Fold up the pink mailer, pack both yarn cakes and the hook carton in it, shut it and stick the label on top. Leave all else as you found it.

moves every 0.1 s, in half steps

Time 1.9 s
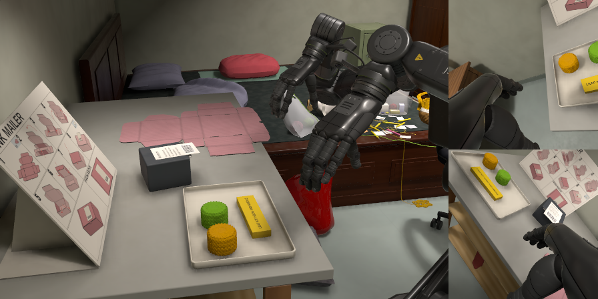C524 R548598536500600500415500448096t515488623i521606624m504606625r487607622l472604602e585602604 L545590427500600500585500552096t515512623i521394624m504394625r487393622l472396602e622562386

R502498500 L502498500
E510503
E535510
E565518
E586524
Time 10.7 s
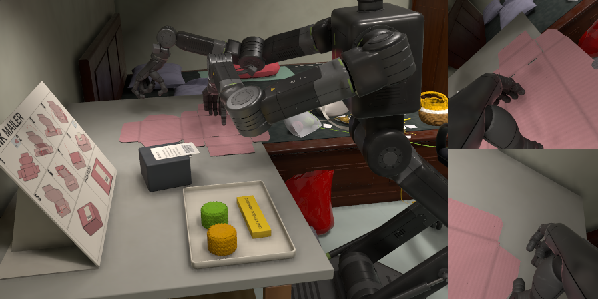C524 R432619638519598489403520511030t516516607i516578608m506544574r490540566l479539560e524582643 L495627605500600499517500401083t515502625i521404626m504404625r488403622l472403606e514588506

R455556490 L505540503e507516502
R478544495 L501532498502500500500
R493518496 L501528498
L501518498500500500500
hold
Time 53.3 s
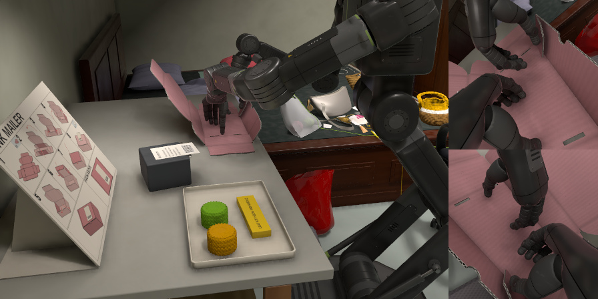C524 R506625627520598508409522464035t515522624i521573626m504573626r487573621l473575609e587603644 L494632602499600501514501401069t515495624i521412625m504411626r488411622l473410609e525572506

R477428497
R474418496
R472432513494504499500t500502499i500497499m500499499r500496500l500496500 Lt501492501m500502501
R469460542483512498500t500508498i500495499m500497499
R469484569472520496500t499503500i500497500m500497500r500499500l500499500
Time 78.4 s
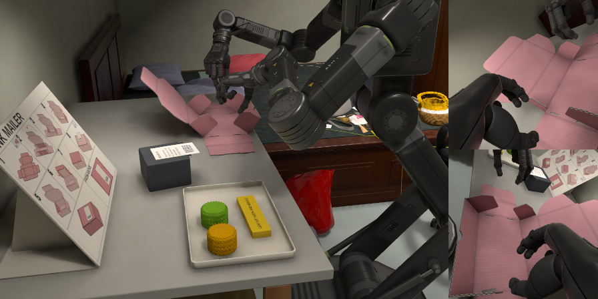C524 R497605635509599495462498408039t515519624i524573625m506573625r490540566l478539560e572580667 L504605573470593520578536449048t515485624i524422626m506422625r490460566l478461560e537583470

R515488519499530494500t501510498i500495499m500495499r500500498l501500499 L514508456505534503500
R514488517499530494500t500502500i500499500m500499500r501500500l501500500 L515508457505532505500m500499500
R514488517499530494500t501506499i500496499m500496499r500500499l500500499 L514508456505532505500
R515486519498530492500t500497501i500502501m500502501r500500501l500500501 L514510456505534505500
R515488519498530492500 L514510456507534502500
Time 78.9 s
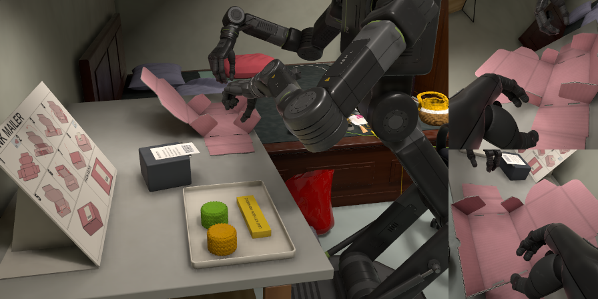C524 R501602640513599490437500422029t515525624i524569625m506569625r490540566l479539559e580580670 L508608562474591533557542429047t515484624i524422626m506422625r490460566l478461560e543574450

R515486519499530494500 L512510456507534502500
R514488517499528494500 L512510456505534503500
R512486518499528494500 L512510456505534505500
R513488520498530492500 L510524465505526503500
R515488519498530492500 L505556478504514501500
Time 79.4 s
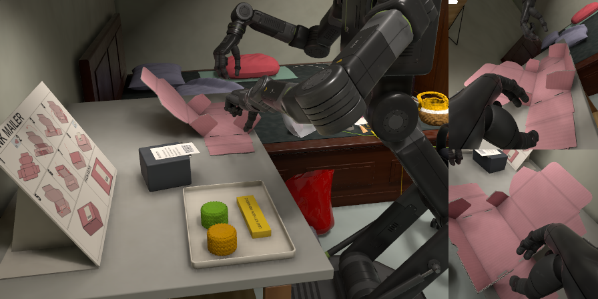C524 R505599645515598484420503441034t515522624i524572626m506571626r490540566l479539560e587578673 L510611552482589543535546419047t515484624i524422626m506422625r490460566l478461560e546561438

R515488519499530494500 L504566493
R515486519501530494500 L504544499
R515486519501530494500 L500514500
R514488517498528492500
R520502499494528499500
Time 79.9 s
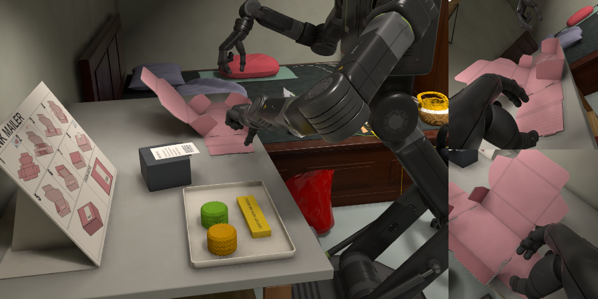C524 R508596649516597480408507461034t515522624i524572626m506571626r490540566l479539560e594577675 L511620552483588544533547418047t515484624i524422626m506422625r490460566l478461560e547566439

R537528466488526511500e569552463
R553552436482522521500
R560562422479522525500
R554566423481520523500
R539574431486516518500
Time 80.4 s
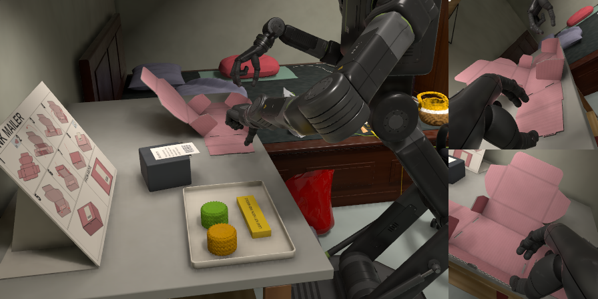C524 R519608636495593464402489483034t515522624i524572626m506571626r490540566l479539560e617593658 L511620552483588544533547418047t515484624i524422626m506422625r490460566l478461560e547566439

R520566448491510513500
R508538471
R502512489
hold
hold
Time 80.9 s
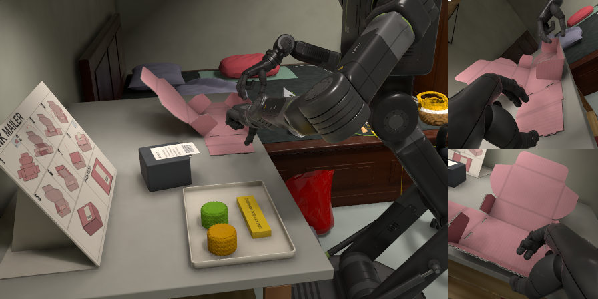C524 R522616629488591461402482488034t515522624i524572626m506571626r490540566l479539560e625598648 L511620552483588544533547418047t515484624i524422626m506422625r490460566l478461560e547566439

hold
R498498500
R496500501
R495500503 L496500501
hold
hold
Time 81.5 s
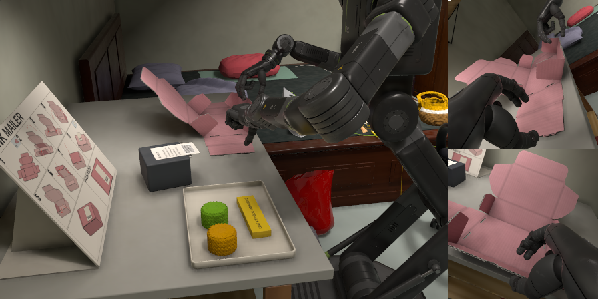C524 R521616629489591461402483488034t515522624i524572626m506571626r490540566l479539560e624598648 L511620552483588544533547418047t515484624i524422626m506422625r490460566l478461560e547566440

hold
R498516490
R496534482
R494546477
R495544479e503516468
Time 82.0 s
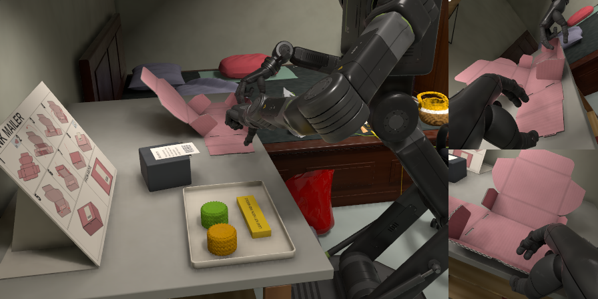C524 R520623626489591461402483488034t515522624i524572626m506571626r490540566l479539560e624599646 L511620552483588544533547418047t515484624i524422626m506422625r490460566l478461560e547566440

R497528486e501510477
hold
hold
Rt500503500i500495500m500496500
Rt500506500i500493500m500494500
Ri500492500m500494500
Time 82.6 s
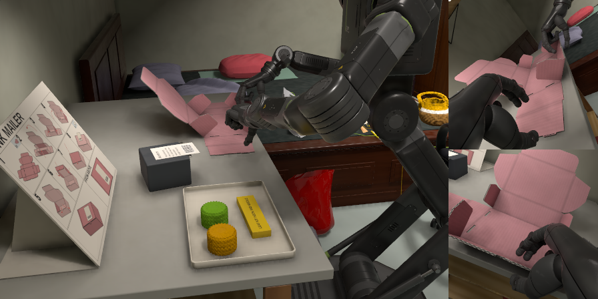C524 R520626625489591461402483488028t515525624i524567626m506568626r490540566l479539560e624600643 L511620552483588544533547418047t515484624i524422626m506422625r490460566l478461560e547566440

Rt500505500i500492499m500494499
Rt500504500i500493499m500494499
Rt500504500i500493500m500495500
Rt500504500i500495500m500496500
Rt500505500i500494500m500495500
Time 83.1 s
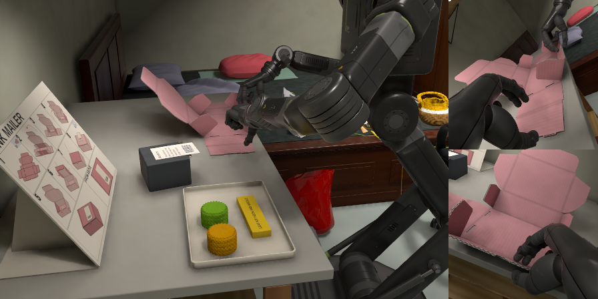C524 R520626625489591461402483488013t515531624i524557626m506560625r490540566l479539560e624600643 L511620552483588544533547418047t515484624i524422626m506422625r490460566l478461560e547566440

Rt500505500i500494500m500501500
R500500498t500505500i500496500m500502500
Rt500501500i500498499m500499500
Rt501514495i498491496m500492497r500500498l500500498
Rt503527488i496485493m499486494r500500497
